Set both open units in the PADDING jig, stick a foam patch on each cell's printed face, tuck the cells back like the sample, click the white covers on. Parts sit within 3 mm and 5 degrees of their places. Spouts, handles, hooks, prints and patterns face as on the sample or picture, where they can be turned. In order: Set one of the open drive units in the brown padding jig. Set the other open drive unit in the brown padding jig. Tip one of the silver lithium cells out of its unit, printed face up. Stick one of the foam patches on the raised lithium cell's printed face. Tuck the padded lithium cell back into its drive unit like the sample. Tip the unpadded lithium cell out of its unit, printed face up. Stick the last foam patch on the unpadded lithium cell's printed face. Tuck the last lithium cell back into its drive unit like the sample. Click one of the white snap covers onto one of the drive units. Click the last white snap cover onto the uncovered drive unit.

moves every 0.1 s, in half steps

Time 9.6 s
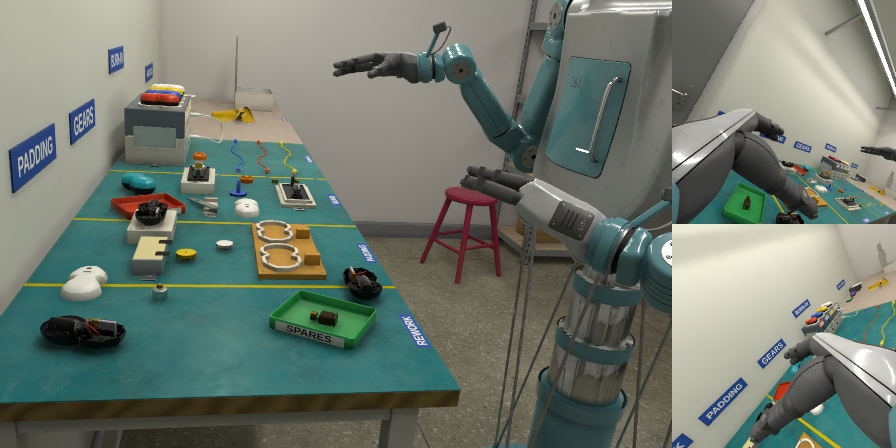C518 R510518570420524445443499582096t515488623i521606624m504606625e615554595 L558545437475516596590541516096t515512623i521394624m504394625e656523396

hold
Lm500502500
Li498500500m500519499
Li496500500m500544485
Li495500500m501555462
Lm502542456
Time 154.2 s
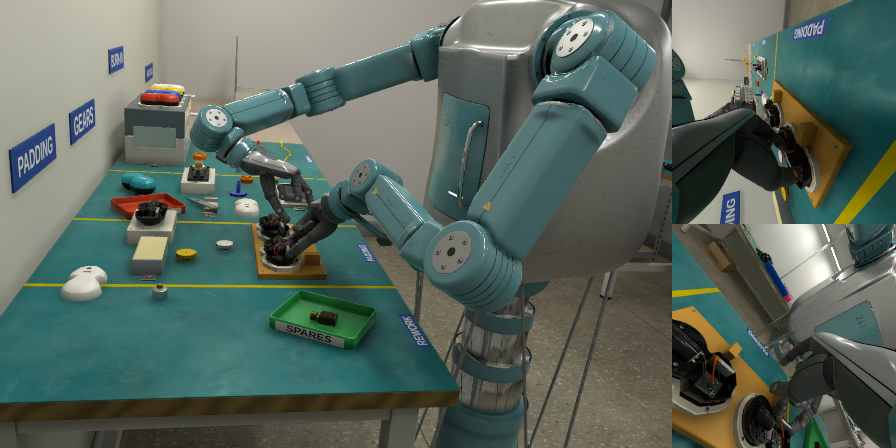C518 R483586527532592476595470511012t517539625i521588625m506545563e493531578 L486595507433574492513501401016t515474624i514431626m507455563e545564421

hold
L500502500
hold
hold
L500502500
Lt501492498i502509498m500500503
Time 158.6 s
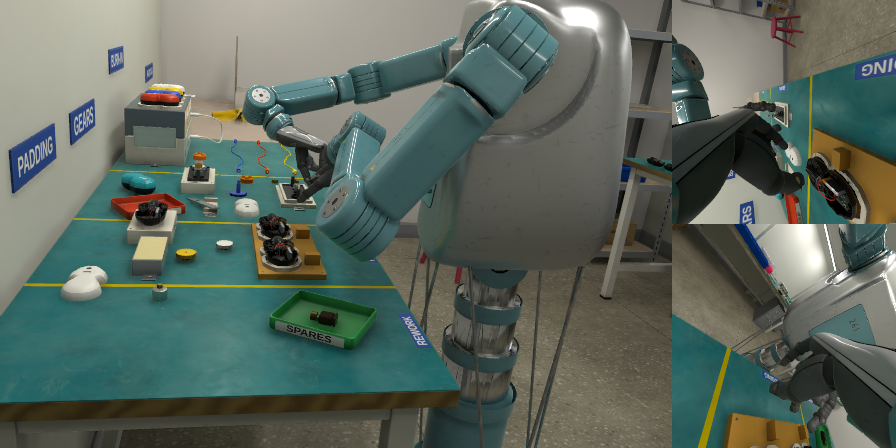C518 R496580572520592466592470474012t517539625i521588625m506545563e524527619 L491580553435574518475501403026t515482624i515425626m507457575e509561453

B503490435
B503491443
B503492452
B502494463
B501496475
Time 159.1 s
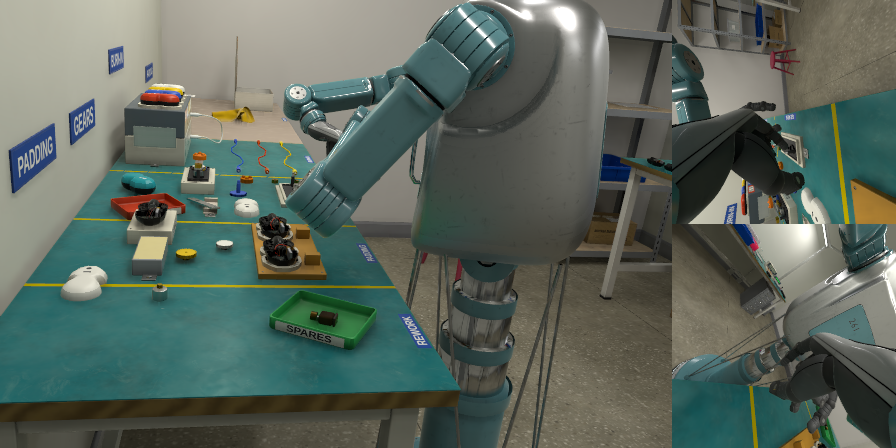C518 R510580594513592462584470456012t517539625i521588625m506545563e547527633 L501581576440574531456501410026t515482624i515425626m507457575e498561474

B501498488
hold
hold
hold
hold
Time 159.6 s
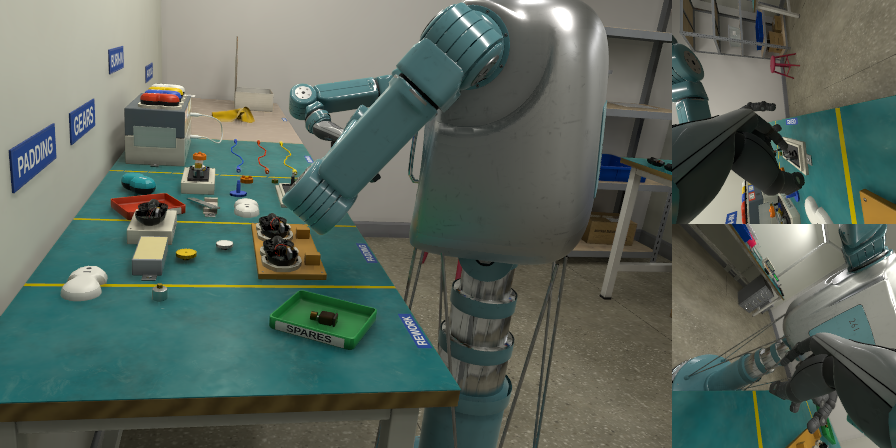C518 R511580596512592462584470454012t517539625i521588625m506545563e549527634 L502580578441574532454501411026t515482624i515425626m507457575e497561476

hold
hold
L492500491500494500500t500504500i500496499
L480500482501488498500t500510500i500491499
R501498502 L465502464501476496500i500491500
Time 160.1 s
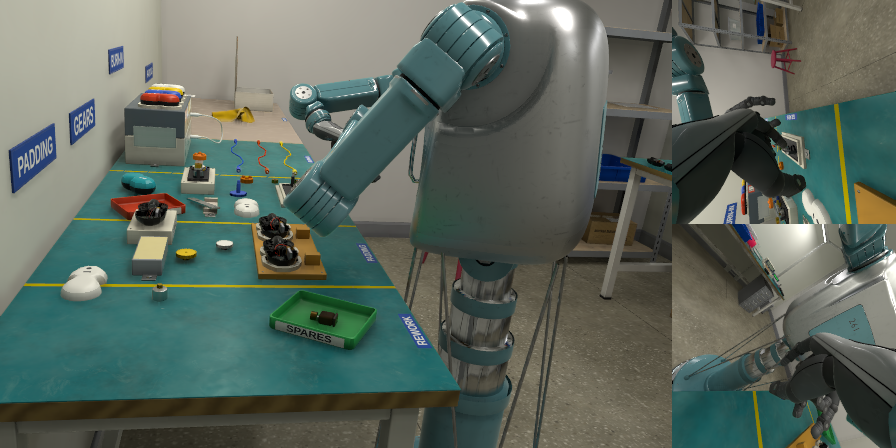C518 R512580596512592462584470454012t517539625i521588625m506545563e549527634 L500580576440574530457502410031t515485624i515421625m507457575e497562475

R501498504500502500500 L449504447503464497500
R501498504 L436502435503454497500
R501498504500502500500 L428504428503450497500i500499500
R502498507500502500500 L422504425504446495500
R502498509500502500500 L421504422504446495500
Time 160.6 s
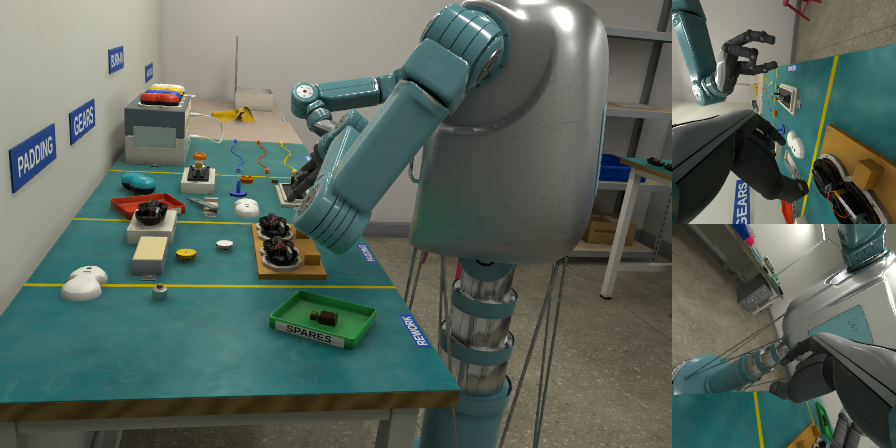C518 R512580597511592462583470452012t517539625i521588625m506545563e550527635 L481581556436577503502506400041t515492624i515415626m507457575e502565463

R503498509500504500500 L420502424503446497500
R503496509500504500500 L420502424501446496500e504498474
R503498511500504500500 L420504424502446494500
R503498511500504500500 L420504424504448495500
R505498512500504500500 L420504424504448495500
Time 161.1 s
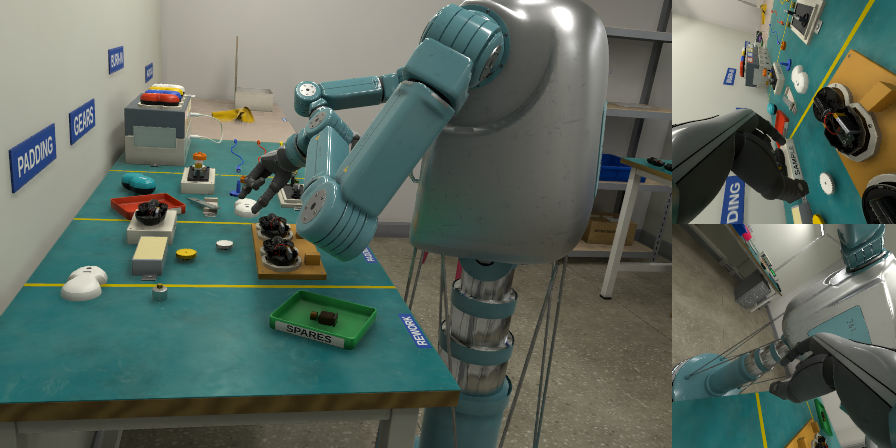C518 R513579600510592462581470449012t517539625i521588625m506545563e552526637 L460583535445580476549507413041t515492624i515415625m507457575e504564456

R505496512500504500500 L420502424503446497500
R503498511500504500500 L418504423501446496500
R503498511500504500500 L418504423502448494500
R503498511500504500500 L418502423504448495500e480490503
R505496512500504500500 L419502422503446497500
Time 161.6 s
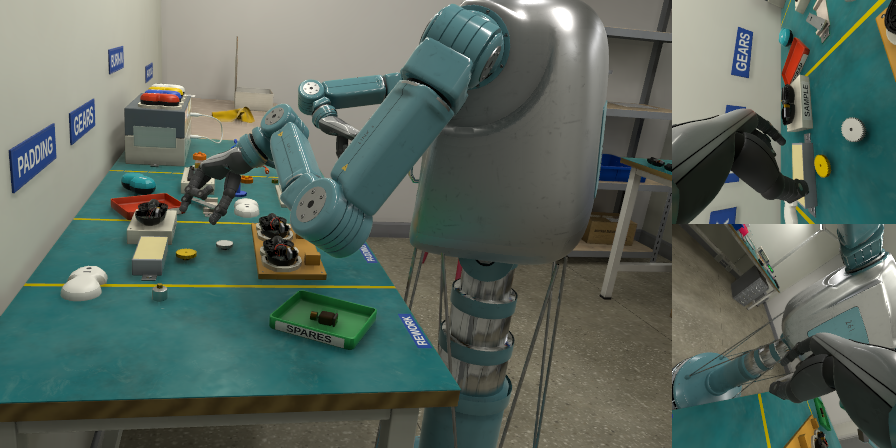C518 R514578603508592462579470446012t517539625i521588625m506545563e555526639 L440584513467584456584506447041t515492624i515415625m507457575e501563455

R503496511500504500500 L417502421501446496500
R503498511500504500500 L417502421504448495500
R503498509 L417504421504448495500
R504498507500504500500 L418504419504448495500
R502500507 L419506422501452496500
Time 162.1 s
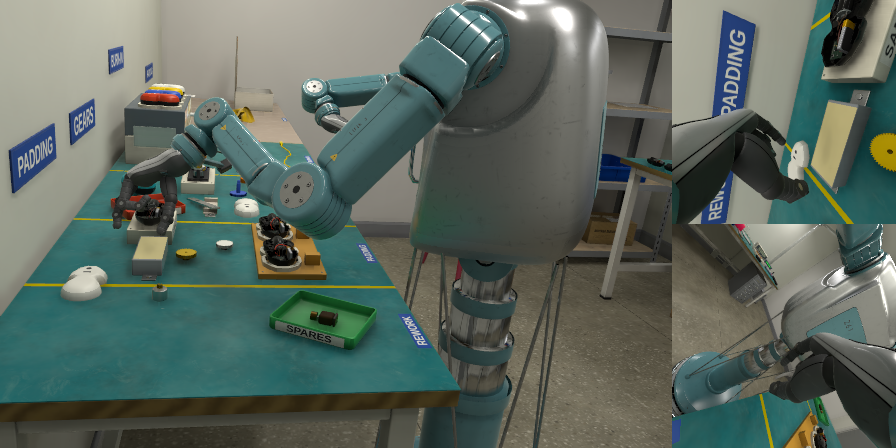C518 R514578606507592461577471444012t517539625i521588625m506545563e557525640 L421585493492586450599502488041t515492624i515415625m507457575e494559460

R502500507 L422512425501456496500
R501500504 L430522433502466499500
R501500504500502500500 L444528444502478501500
L461526461
L477520479
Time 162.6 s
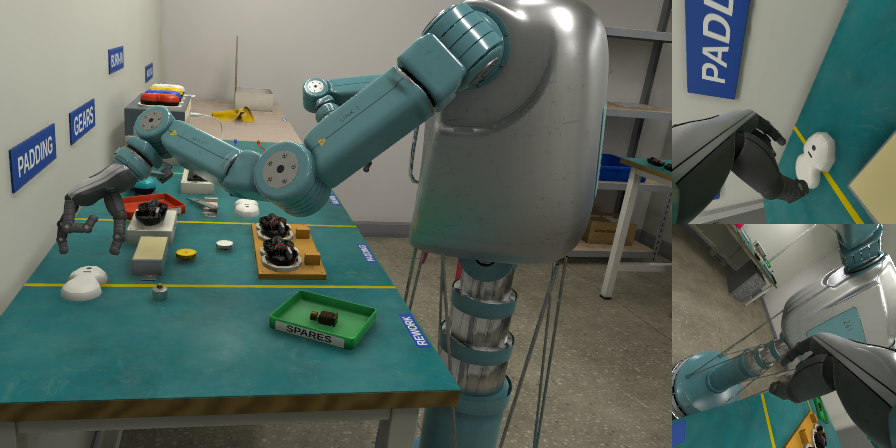C518 R515578607506592461576471443012t517539625i521588625m506545563e558525641 L405591477508587451599500515041t515492624i515415625m507457575e487552465

L490512491
L497504497500500500500
hold
hold
hold
L501514498
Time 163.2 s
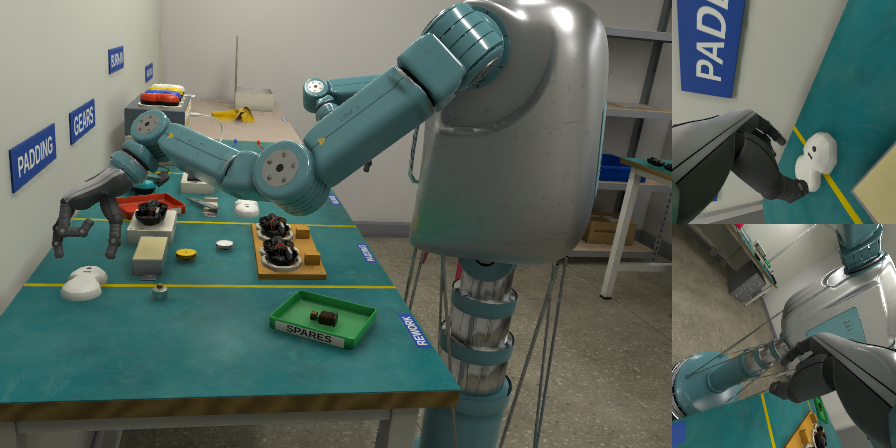C518 R515578607506592461576470443012t517539625i521588625m506545563e558525641 L404592476508587451599500515041t515492624i515415625m507457575e486552465

L500528494
L501540490
L502542488
L501534490
L499522496
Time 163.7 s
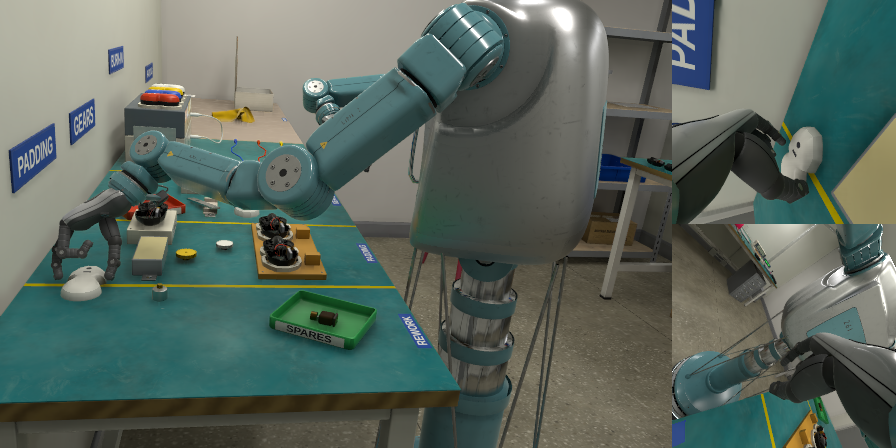C518 R515578607506592461576470443012t517539625i521588625m506545563e557525641 L404601473508587451599500515041t515492624i515415625m507457575e488554465

L500510500
hold
hold
L501500498
hold
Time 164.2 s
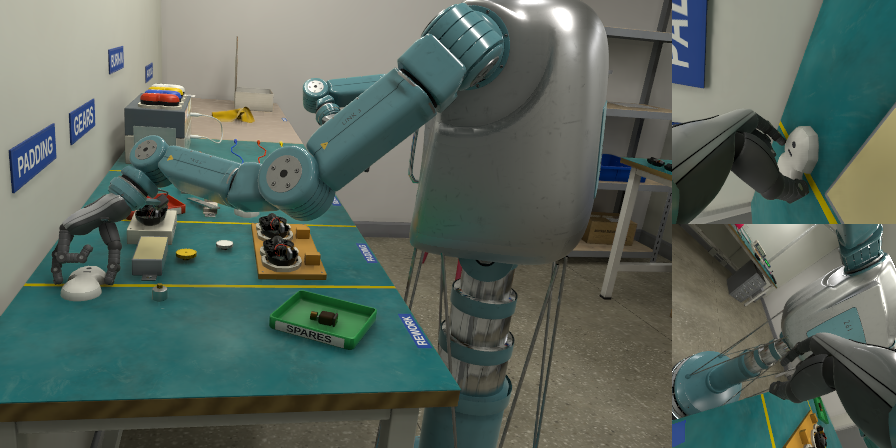C518 R515578607506592461576470443012t517539625i521588625m506545563e558525641 L404602473508587451599500515041t515492624i515415625m507457575e488554465

Lt500493500i500505500
Lt500488500i500511500
Lt500488500i500512500
Lt500490500i500512500
Lt500492500i500506500
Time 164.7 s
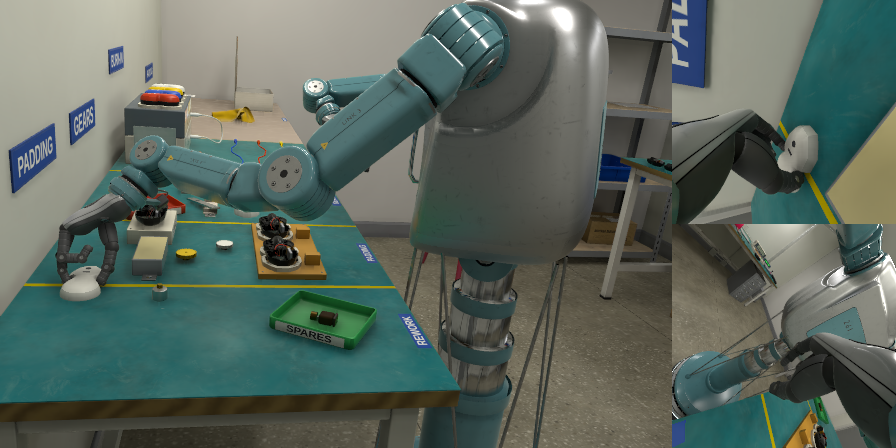C518 R515578607506592461576470443012t517539625i521588625m506545563e557525641 L404602473508587451599500515023t515480624i515427626m507457575e488554465

Lt500497500i500506500
Lt500500499i500505499m500500499
Lt501495499i501510498m500500497
Lt501489498i502513497
Li502511497m500500497
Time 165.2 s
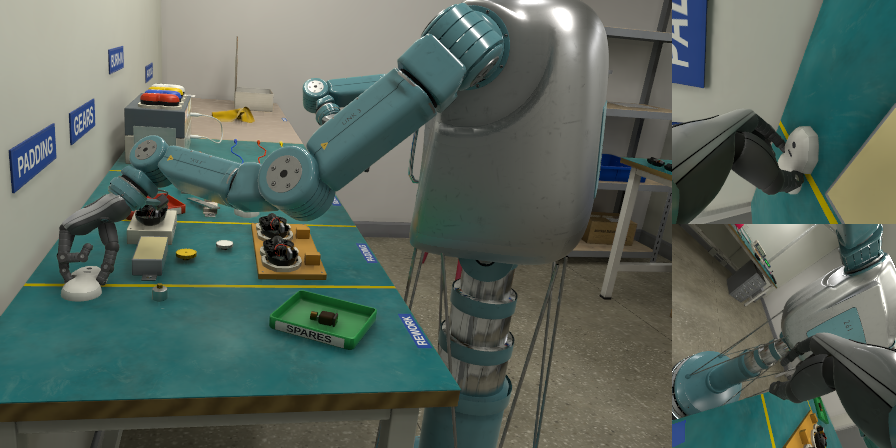C518 R515578607506592461576470443012t517539625i521588625m506545563e557525641 L404602473508587451599500515020t515479624i515431625m507457572e488554465

Lt501486497i501513497m500500497
Lt501486497m500500497
Lm500500497
Li502513497m500500497
hold
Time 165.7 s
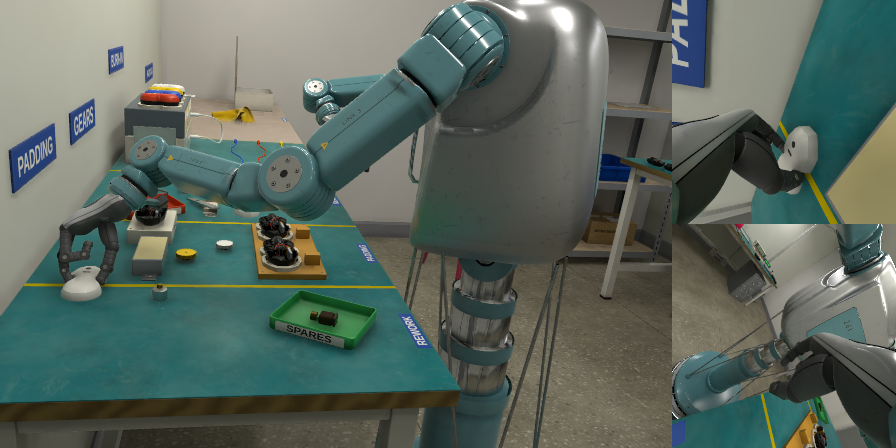C518 R515578607506592461576470443012t517539625i521588625m506545563e557525641 L404602473508587451599500515020t515478624i515431625m507457567e488554465

Lm500500497
L503490503e498496493
L507476504m500500497
L513454506
L521438508500502500500
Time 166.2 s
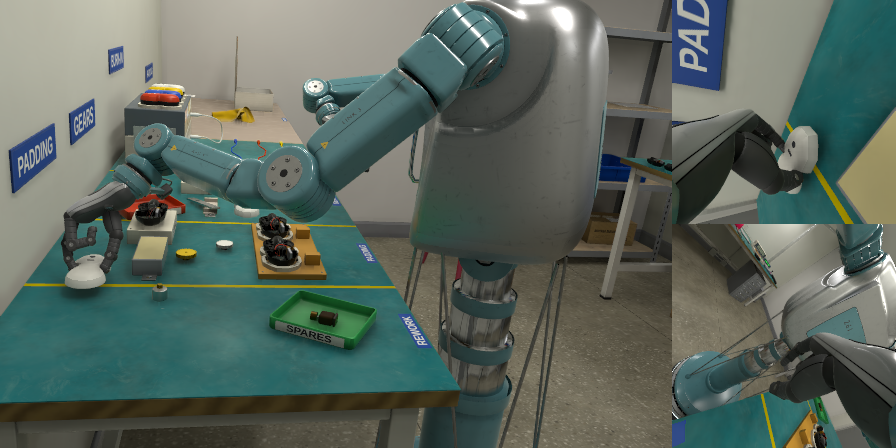C518 R515578607506592461576470443012t517539625i521588625m506545563e558525641 L406595474507587451599500515020t515478624i515431625m507457564e488554463

L529432515498510499500m500499499
L534438519498518499500
L539458518500532500500
L542476519501544498500
L546490520501552498500
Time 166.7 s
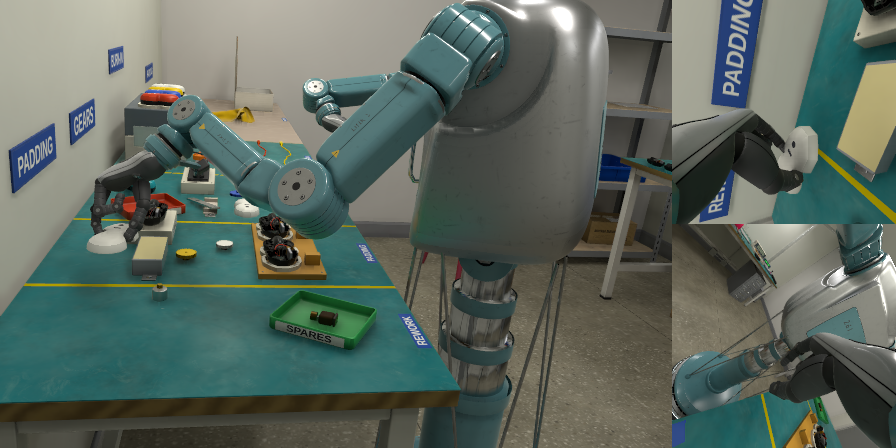C518 R515578607506592461576470443012t517539625i521588625m506545563e557525641 L416583479493587450599500487020t515478624i515431625m507456563e493556452

L546498520500556500500
L546502520500558500500e533492424
L546502520501558498500
L544500519501558498500
L545500518500558500500
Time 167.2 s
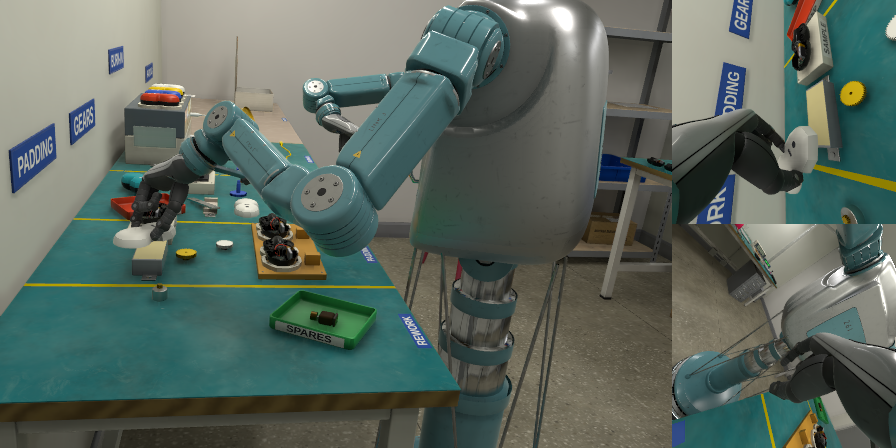C518 R515578607506592461576470443012t517539625i521588625m506545563e558525641 L426583485471586459582500443020t515478624i515431625m507456563e502554433

L545500518500558500500
L545502518501558498500
L543502517501558498500
L543500517501558498500
L543500517501558498500
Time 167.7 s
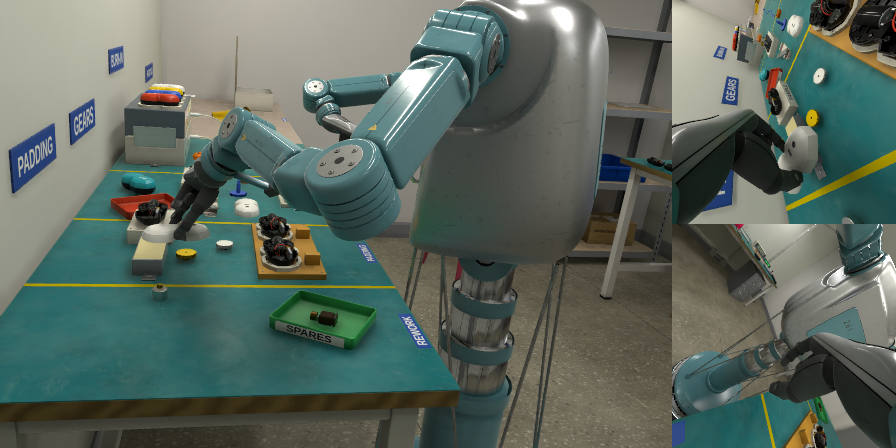C518 R515578607506592461576470443012t517539625i521588625m506545563e558525641 L439583491453586481536499407020t515478624i515431625m507456563e506542417

L543500517501558498500
L541500516502558501500
L539502516502558501500
L539502516501558498500
L537500515501558498500
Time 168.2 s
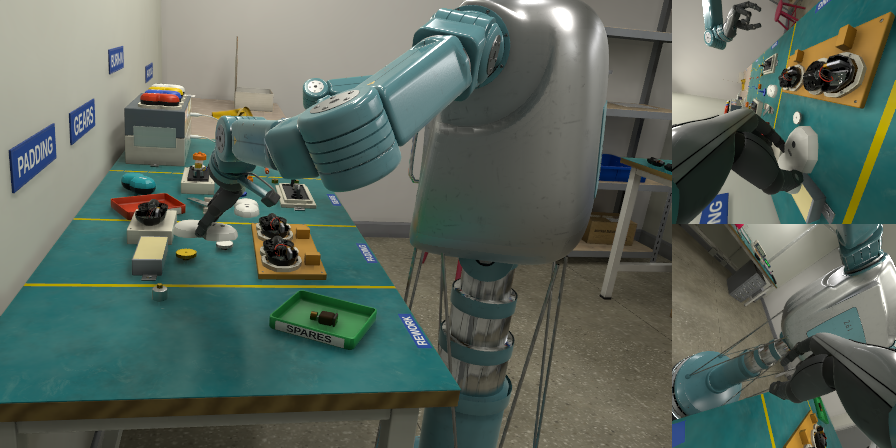C518 R515578607506592461576470443012t517539625i521588625m506545563e558525641 L449583496450586505489500401020t515478624i515431625m507456563e503526410

L539500516500558500500
L539500516500558500500
L540500518500560500500
L540500520501560498500
L540500520501558498500
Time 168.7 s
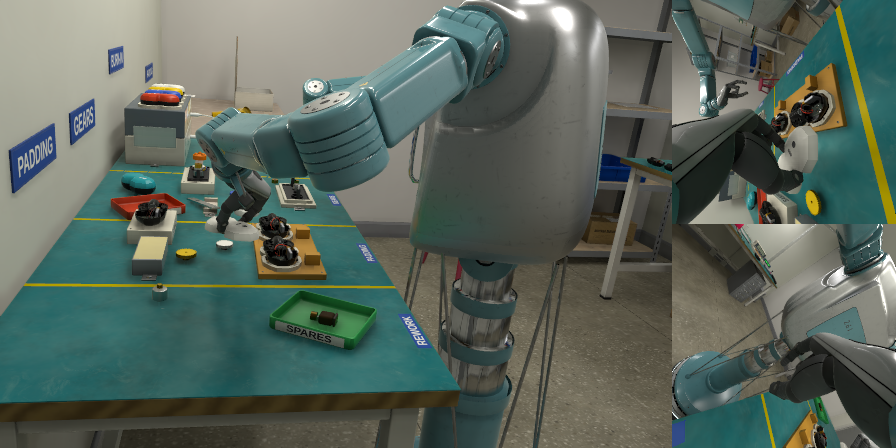C518 R515578607506592461576471443012t517539625i521588625m506545563e558525641 L461583502462587532436500424020t515478624i515431625m507456563e501527412

L538500520500558500500
L539500518500560500500
L538502520500558500500
L540506520500554500500
L541512523498546499500
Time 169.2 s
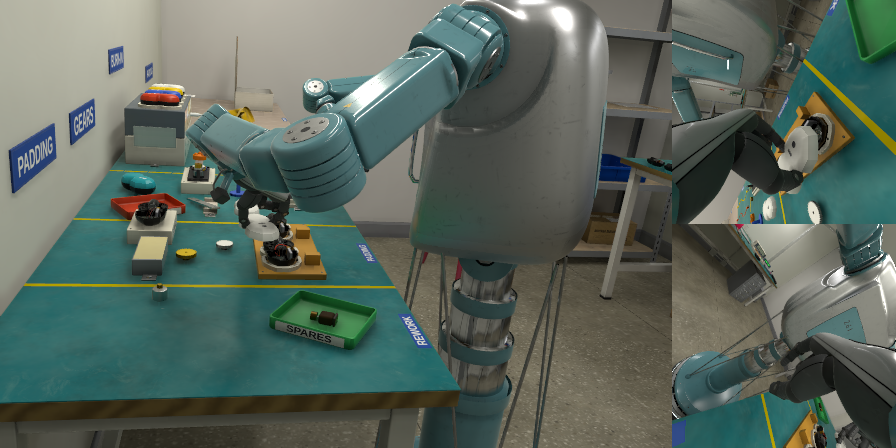C518 R515578607506592461576471443012t517539625i521588625m506545563e557525641 L471584507481586547408500462020t515478624i515431625m507456563e496535421

L543522523498534499500
L541528523500522500500
L533526516500510500500
L522520509
L511510505500500500500
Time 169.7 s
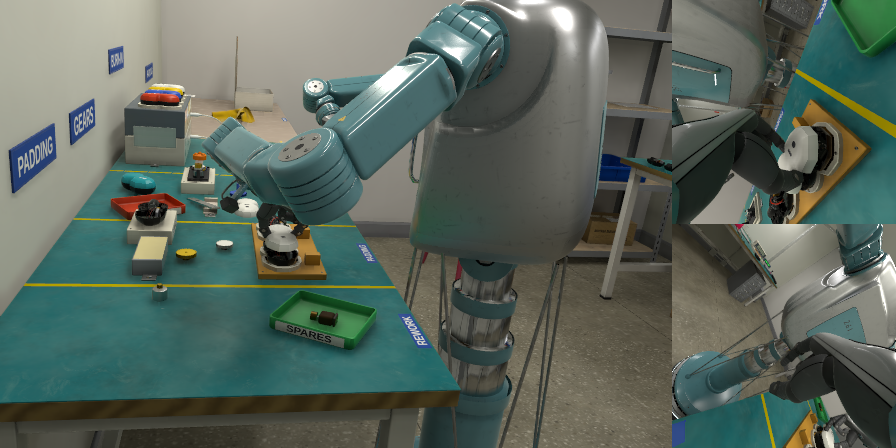C518 R515578607506592461576471443012t517539625i521588625m506545563e558525641 L481590512490587549402500479020t515478624i515431625m507456563e495541426

hold
hold
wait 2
L500506500500502500500t500483496i502517495m500499500
L500512500499504502500t501482496i503518495
L500514500498504501500t501481496i503519495
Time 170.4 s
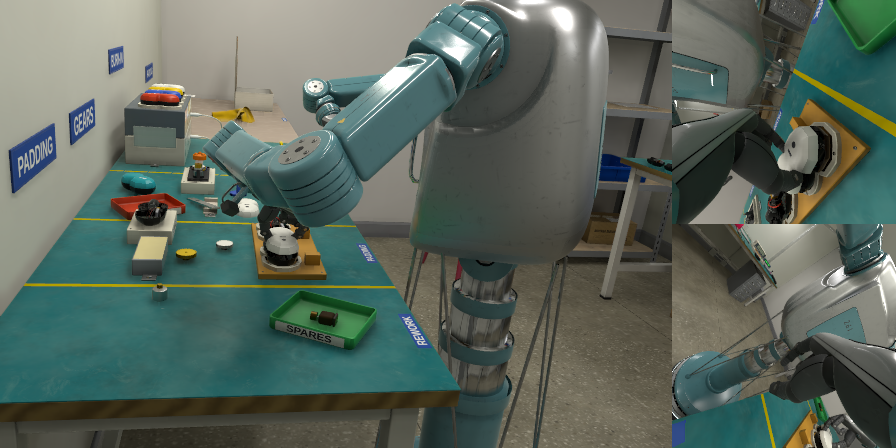C518 R515578607506592461576470443012t517539625i521588625m506545563e558525641 L481591513490587549402500481020t515478624i515431625m507455563e495542427

L500514500
L500514500500502500500
L502512499
L502512499500498500500
L502516499500496500500
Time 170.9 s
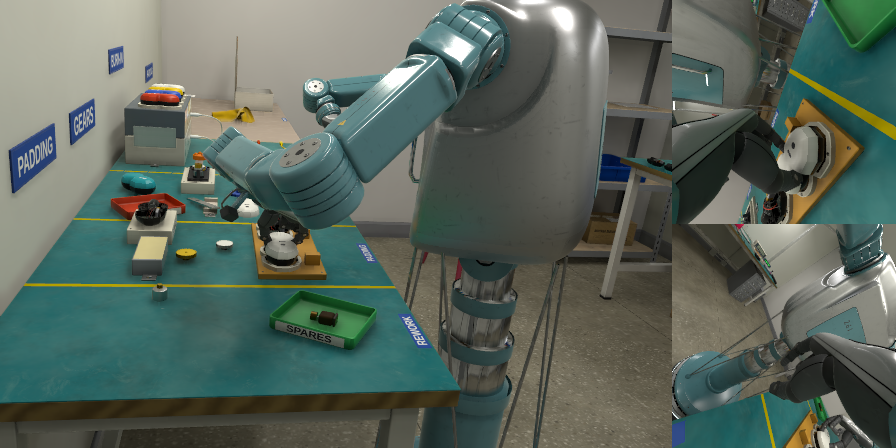C518 R515578607506592461576471443012t517539625i521588625m506545563e558525641 L481594512490587549402499481020t514478624i515432625m507455563e495543427

L502518499500496500500
L502520499498496499500
hold
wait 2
L502510499498502499500t505483496i503517495
L502504499498506499500t505484497i503516496
